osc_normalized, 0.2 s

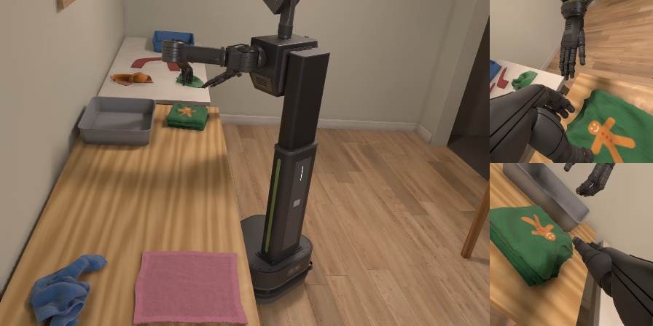R 509 -43 136, 4 6 -100, 59 80 7, 25, tips 47 87 63, 22 120 82, 4 129 86, -14 121 82, -33 103 72. L 517 171 217, -10 10 -99, -42 90 13, 55, tips 13 -6 105, 18 -73 105, 4 -73 105, -11 -73 102, -23 -72 92. Base. Camera -1306 1602 964, 61 -65 -46, -69 -72 10

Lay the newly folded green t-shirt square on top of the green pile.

[0.016, 0.035, -0.024, 0.021, -0.018, 0.000, 0.39, 0.000, 0.000, 0.000, 0.000, 0.000, 0.000, 0.000, 0.000, 0.000, 0.000, 0.000, 0.000, 0.002, -0.002, 0.009, 0.002, -0.001, 0.002, 0.000, 0.000, 0.000, -0.35, 0.000, 0.000, 0.000, 0.000, 0.000, 0.000, 0.000, 0.000, 0.000, 0.000, 0.000, 0.000, 0.000, 0.000, 0.000, 0.000, 0.000, 0.000]
